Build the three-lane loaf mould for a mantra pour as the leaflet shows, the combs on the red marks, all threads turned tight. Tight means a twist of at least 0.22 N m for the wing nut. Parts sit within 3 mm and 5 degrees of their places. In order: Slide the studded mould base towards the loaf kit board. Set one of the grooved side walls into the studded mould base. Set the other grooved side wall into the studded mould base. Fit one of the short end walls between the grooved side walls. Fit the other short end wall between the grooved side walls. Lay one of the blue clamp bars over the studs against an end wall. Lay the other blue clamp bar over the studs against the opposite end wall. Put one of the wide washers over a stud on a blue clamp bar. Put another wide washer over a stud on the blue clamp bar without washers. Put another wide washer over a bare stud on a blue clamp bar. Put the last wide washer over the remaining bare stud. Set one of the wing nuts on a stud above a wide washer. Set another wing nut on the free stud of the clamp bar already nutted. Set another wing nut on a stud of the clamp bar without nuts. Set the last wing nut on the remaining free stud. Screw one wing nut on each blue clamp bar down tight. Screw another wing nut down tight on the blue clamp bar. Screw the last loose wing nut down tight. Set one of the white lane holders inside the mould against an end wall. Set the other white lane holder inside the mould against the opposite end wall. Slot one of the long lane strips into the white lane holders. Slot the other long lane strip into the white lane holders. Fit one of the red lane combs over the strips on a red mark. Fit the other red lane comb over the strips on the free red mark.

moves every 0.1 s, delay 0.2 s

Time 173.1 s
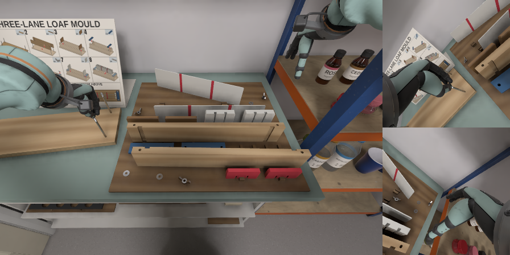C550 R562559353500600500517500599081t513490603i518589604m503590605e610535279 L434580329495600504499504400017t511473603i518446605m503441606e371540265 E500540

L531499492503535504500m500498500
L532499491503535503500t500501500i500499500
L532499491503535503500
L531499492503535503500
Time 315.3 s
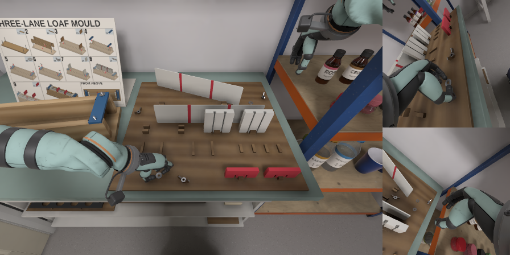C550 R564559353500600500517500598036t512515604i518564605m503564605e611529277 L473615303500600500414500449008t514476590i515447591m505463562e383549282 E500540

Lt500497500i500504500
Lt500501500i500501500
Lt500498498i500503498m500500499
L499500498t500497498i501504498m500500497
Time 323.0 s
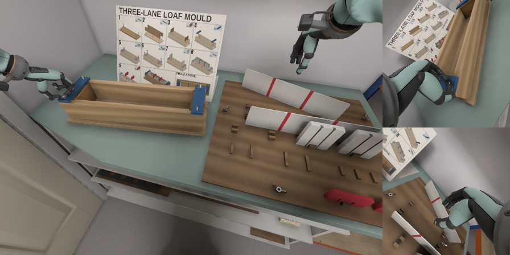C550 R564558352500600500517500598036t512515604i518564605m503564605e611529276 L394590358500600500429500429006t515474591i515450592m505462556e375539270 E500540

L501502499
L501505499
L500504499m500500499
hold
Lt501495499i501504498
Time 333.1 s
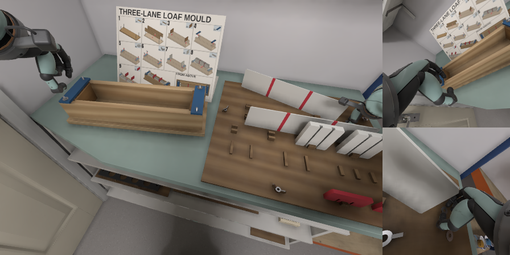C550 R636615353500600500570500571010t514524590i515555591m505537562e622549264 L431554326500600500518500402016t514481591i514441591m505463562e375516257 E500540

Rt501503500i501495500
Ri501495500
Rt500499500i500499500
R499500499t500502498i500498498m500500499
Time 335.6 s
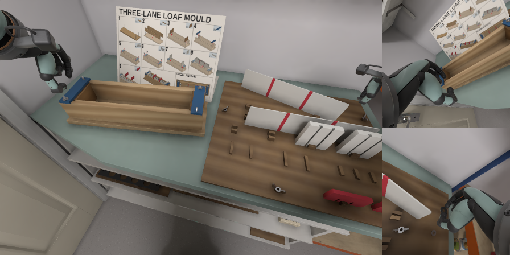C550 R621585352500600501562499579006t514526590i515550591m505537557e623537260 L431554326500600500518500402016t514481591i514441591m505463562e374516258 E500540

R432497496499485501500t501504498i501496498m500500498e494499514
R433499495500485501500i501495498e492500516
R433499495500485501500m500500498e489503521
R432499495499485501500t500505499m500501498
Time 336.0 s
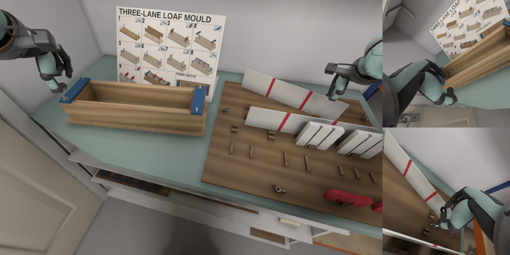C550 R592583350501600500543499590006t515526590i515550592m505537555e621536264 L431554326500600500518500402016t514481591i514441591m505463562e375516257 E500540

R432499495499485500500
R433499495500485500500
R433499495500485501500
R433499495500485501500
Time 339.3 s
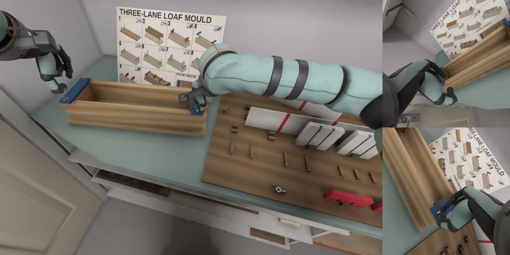C550 R501589345500600500474500597006t514526591i515550592m505538553e579547301 L431554326500600500518500402016t514481591i514441591m505463562e375516257 E500540

hold
Rt501506497i501495498
hold
hold
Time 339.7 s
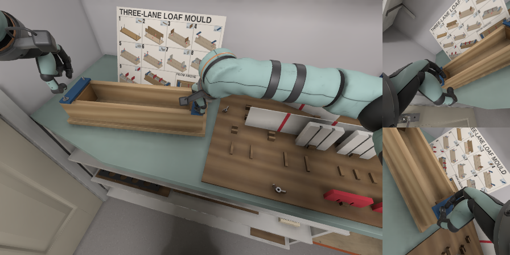C550 R501590345500600500474500597006t514526591i515550592m505538553e579548301 L431554326500600500518500402016t514481591i514441591m505463562e375516257 E500540

R501502499
R501505499
hold
R501500499
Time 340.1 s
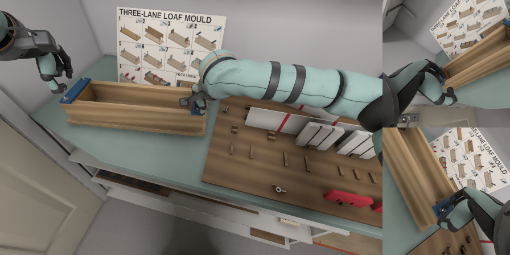C550 R501591345500600500474500597005t515526591i515550592m505538553e579548301 L431554326500600500518500402016t514481591i514441591m505463562e375516257 E500540

hold
hold
Rt500503499i500497499
Rt500500501i500499500
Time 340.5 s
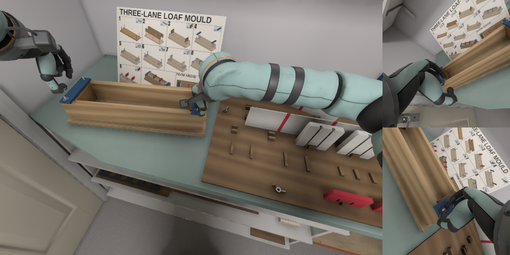C550 R501592345500600500474500597005t515526591i515550592m505538553e580549301 L431554326500600500518500402016t514481591i514441591m505463562e375516257 E500540

Rt500499500i500501500
Rt500498500i500502500
Rt500497500i500504500
Rt500496500i500504500
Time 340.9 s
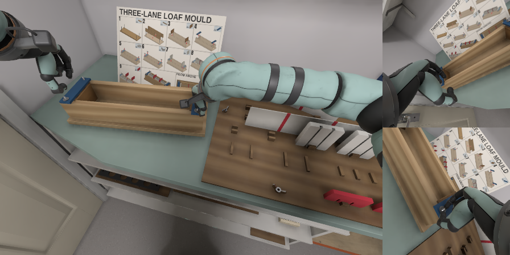C550 R501592345500600500474500597006t515526591i515550592m505538553e580549301 L431554326500600500518500402016t514481591i514441591m505463562e375516257 E500540

Rt499494500i499508500m500499503
Rt500497499i499506499m500499506
Rm500499506
Rm500500505
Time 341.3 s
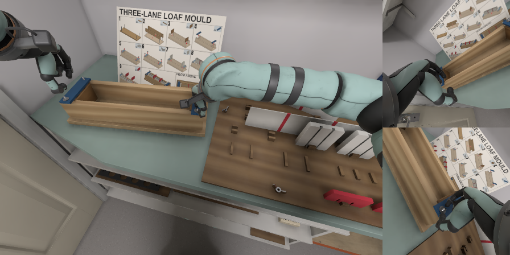C550 R501592345500600500474500597014t514521591i515556592m505537555e580549301 L431554326500600500518500402016t514481591i514441591m505463562e375516257 E500540

R502492498m500500504
R504482497
R515474494500503500500
R531471489500506500500
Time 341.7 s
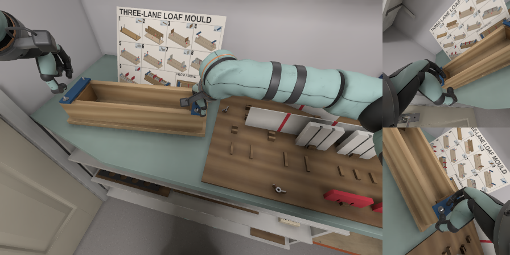C550 R502589345500600500474500597015t514520590i514559591m505537562e580547301 L431554326500600500518500402016t514481591i514441591m505463562e375516257 E500540

R544470485500509500500
R552469483500511500500
R556469481500511500500
R556470481500511500500
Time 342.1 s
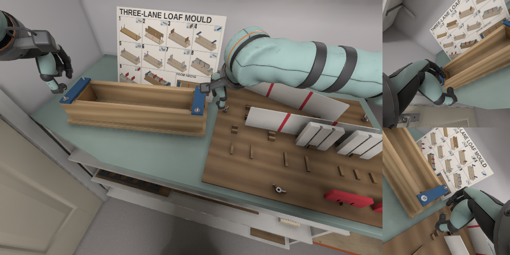C550 R516578340500600500485500599015t514520590i514559591m505537562e590540296 L431554326500600500518500402016t514481591i514441591m505463562e375516257 E500540

R555470481499511500500
R555470481499512499500
R552471482499511499500
R547474484499510500500
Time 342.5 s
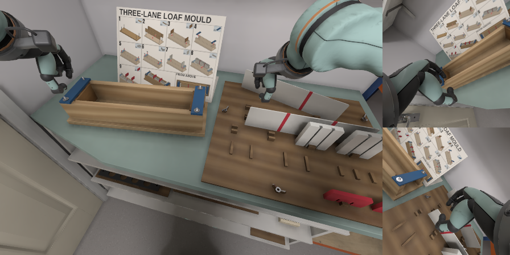C550 R543564332499600501504499600015t514520590i514559591m505537562e611528276 L431554326500600500518500402016t514481591i514441591m505463562e375516257 E500540

R538479487499508500500
R527484490500506499500
R516490494
hold
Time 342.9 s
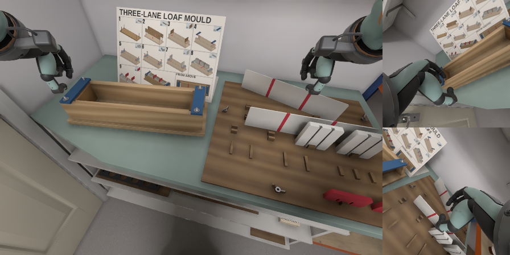C550 R560555326499600501516499599015t514520590i514559591m505537562e619524262 L431554326500600500518500402016t514481591i514441591m505463562e374516258 E500540

R501498499
hold
hold
hold
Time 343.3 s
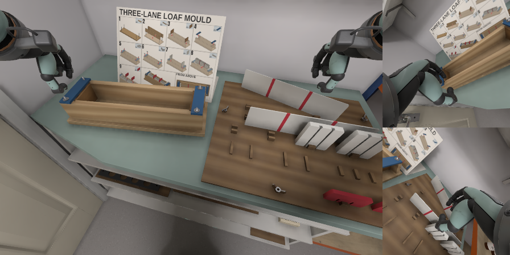C550 R562554326500600501516499599015t514520590i514559591m505537562e619523261 L431554326500600500518500402016t514481591i514441591m505463562e375516258 E500540

hold
R499499499
hold
hold
R500499498
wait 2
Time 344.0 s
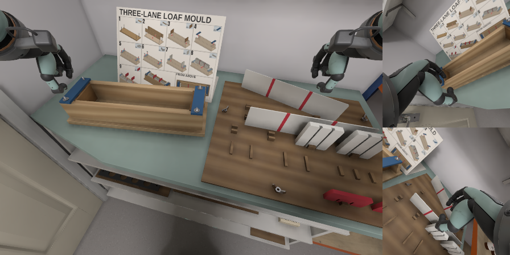C550 R561554326500600501516499599015t514520590i514559591m505537562e619523261 L431554326500600500518500402016t514481591i514441591m505463562e375516258 E500540

B500499494
B501497482
B502495469
B503493458
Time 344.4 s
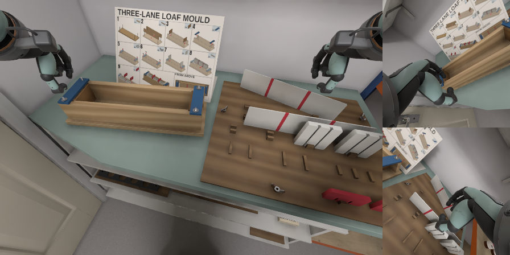C550 R562554326500600501516499599015t514520590i514559591m505537562e620523261 L431554326500600500518500402016t514481591i514441591m505463562e375516258 E500540

B503491448
B503490440
B503489433
B504488428
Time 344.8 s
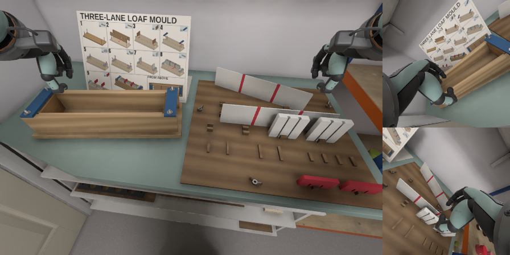C550 R562554326500600500516500599015t514520590i514559591m505537562e619523261 L431554326500600500518500402016t514481591i514441591m505463562e375516257 E500540

B504488426
B504488426
B504488428
R500498499500501500500 B503488432
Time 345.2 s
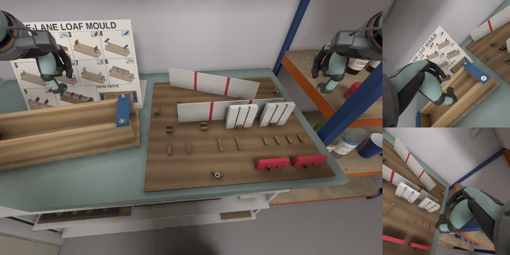C550 R561554326500600501516499599015t514520590i514559591m505537562e619523261 L431554326500600500518500402016t514481591i514441591m505463562e375516257 E500540

B503489438
R499498498500500500500 B503491446
B503493456
B502495468
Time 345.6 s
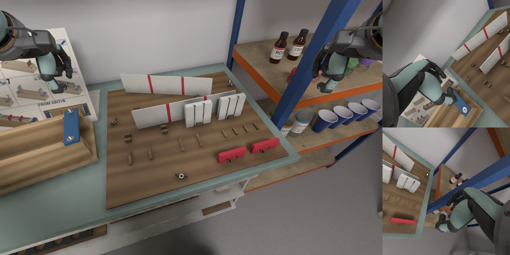C550 R561554326500600500517500599015t514520590i514559591m505537562e619523261 L431554326500600500518500402016t514481591i514441591m505463562e374516257 E500540

B501497480
R498498498 B501498491
B505494496
B514485494
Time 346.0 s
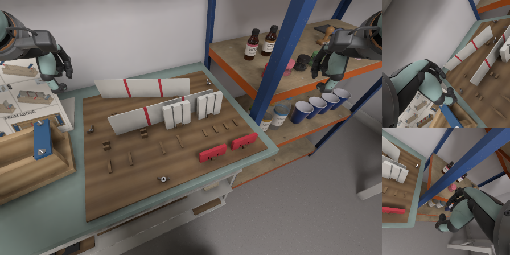C550 R561554326500600500517500599015t514520590i514559591m505537562e619523261 L431554326500600500518500402016t514481591i514441591m505463562e374516257 E500540

B523475489
B531467484
B537461481
B539457480
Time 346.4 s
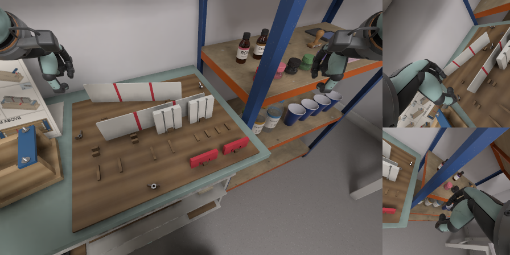C549 R562554327501600501517499599015t514520590i514559591m505537562e619524262 L432554327501600501517500402016t514481591i514441591m505463562e375516258 E500540

B539457480
B536461481
B531467484
B523475488
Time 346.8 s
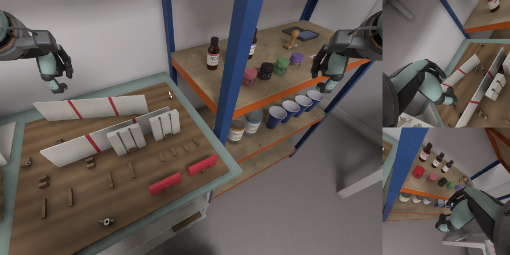C550 R561554326500600500517500599015t514520590i514559591m505537562e616523259 L431554326500600500518500402016t514481591i514441591m505463562e371516254 E500540

B514485492
hold
hold
hold
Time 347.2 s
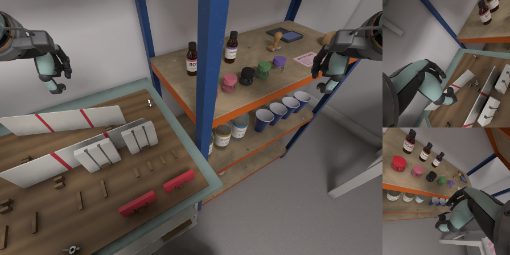C550 R561554325499600500517500599015t514520590i514559591m505537562e617523259 L430554325499600500518500402016t514481591i514441591m505463562e372516255 E500540

hold
hold
hold
hold
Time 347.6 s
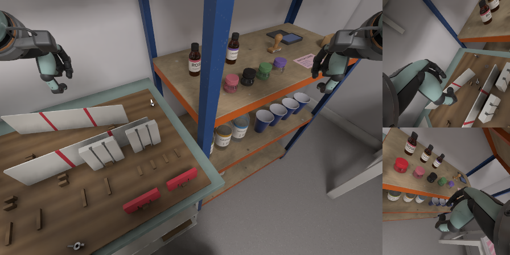C550 R562554326500600500517500599015t514520590i514559591m505537562e620523262 L431554326500600500518500402016t514481591i514441591m505463562e375516258 E500540

hold
hold
hold
L503503502500506500500
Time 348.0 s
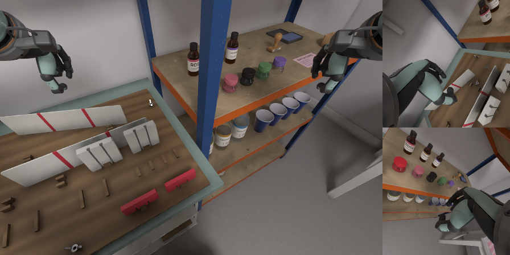C550 R561554326500600500517500599015t514520590i514559591m505537562e619523261 L431554326500600500518500402016t514481591i514441591m505463562e375516258 E500540

L507508506500514500500
L510512510500521500500
L512516512500527500500
L513519514500532500500
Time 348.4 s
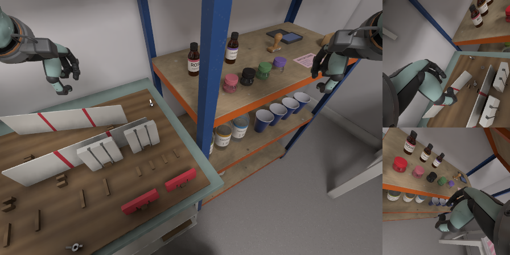C550 R561554326500600500517500599015t514520590i514559591m505537562e619523261 L433558328500600500498500400016t514481591i514441591m505463562e374518259 E500540

L514520515501534499500
L516521516501534499500
L516521516500535499500
L516521516500535499500
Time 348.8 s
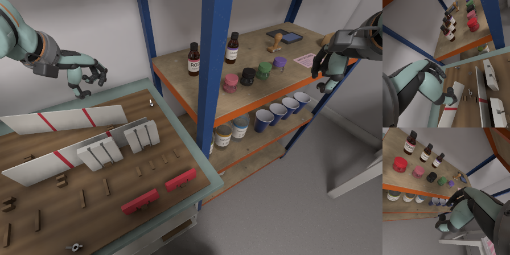C550 R561554326500600500517500599015t514520590i514559591m505537562e619523261 L440567336500600500450500413016t514481591i514441591m505463562e375524264 E500540

L515521516501535500500
L515521515501535500500
L516521515501535500500
L516521516501535500500e528522534
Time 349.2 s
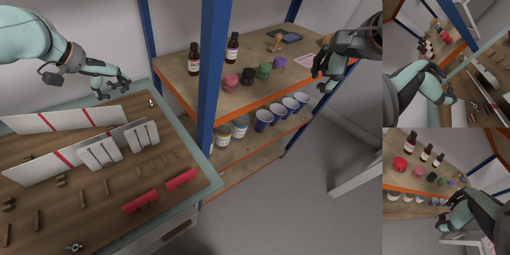C550 R561554326500600500517500599015t514520590i514559591m505537562e619523261 L447577343500600499413500451017t514481591i514441591m505463562e380534276 E500540

L516522516501534500500e534523535
L515526515501534500500e538526533
L514533513501532500500e542531530
L510539510501523500500e536534521
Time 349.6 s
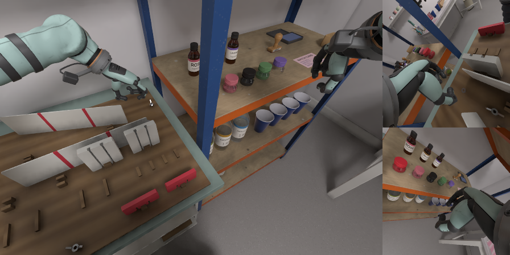C550 R561554326500600500517500599015t514520590i514559591m505537562e619523261 L454588350500600499400500502017t514481591i514441591m505463562e394544291 E500540

L505543505501512501500
L501536500501505501500
L499523499
L499510499
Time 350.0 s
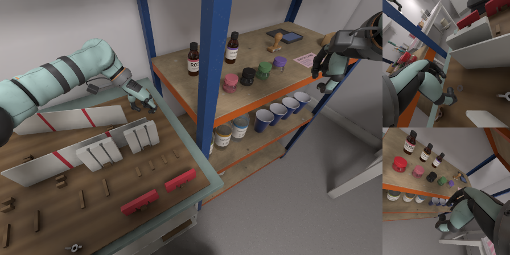C550 R561554325500600500517500599015t514520590i514559591m505537562e619523260 L457606353500600499403501525017t514481591i514441591m505463562e404557296 E500540

hold
hold
hold
hold
hold
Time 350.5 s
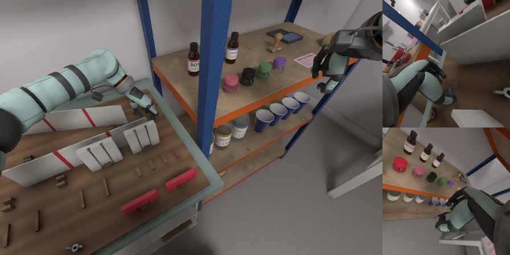C550 R561554326500600500517500599015t514520590i514559591m505537562e619523261 L457609354500600500403500525017t514481591i514441591m505463562e405559296 E500540

hold
L500506498
L500513498
L500514499
L500512499
L500507499
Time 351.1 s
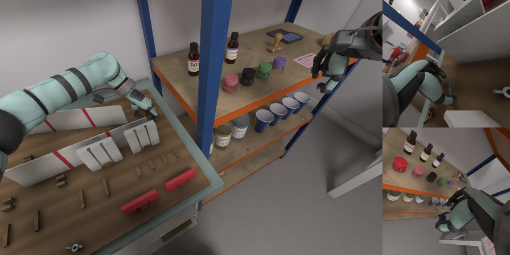C550 R561554326500600500517500599015t514520590i514559591m505537562e619523261 L457612354500600500403500525017t514481591i514441591m505463562e405560296 E500540

hold
hold
Lt501497500i500502501
Lt501495500i500504501
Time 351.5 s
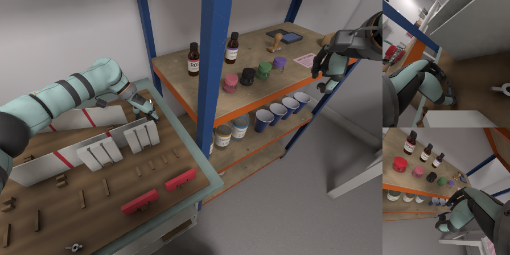C550 R561554326500600500517500599015t514520590i514559591m505537562e619523261 L457615354500600500403500525016t514481591i514441591m505463562e406562297 E500540

hold
Li500505500
Lt500498500i500505500
hold
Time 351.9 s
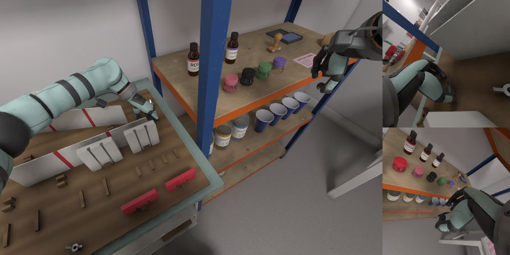C550 R561554326500600500517500599015t514520590i514559591m505537562e619523261 L457615354500600500403500525011t515477591i514444591m505463562e406562297 E500540

Lt500498500i501504501
L499500498t500498500i500504501
Lt500497500i500504501
Lt500497500i500505500
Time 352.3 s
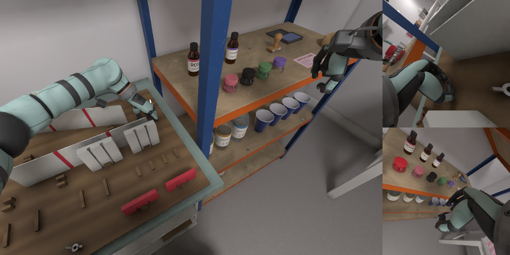C550 R561554326500600500517500599015t514520590i514559591m505537562e619523261 L457615354500600500403500525006t515474590i515449591m505463562e406562297 E500540

Lt500499499i500501499
Lt501497498i501503498m500500497
Li501504498
L498496499t501496498i501505498
L498491498m501500497
